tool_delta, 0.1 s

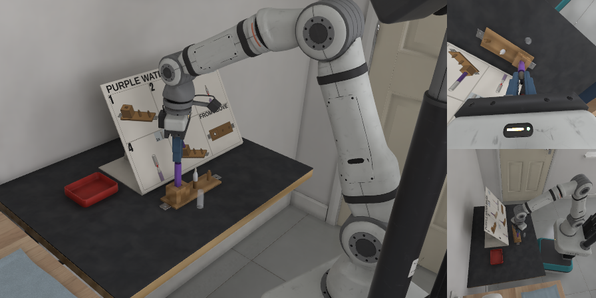R -84 576 1001, 0 100 0, -7 0 -100, 11. Camera 709, 3 48 88, 100 -5 0

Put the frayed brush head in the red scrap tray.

R500500500500500495489
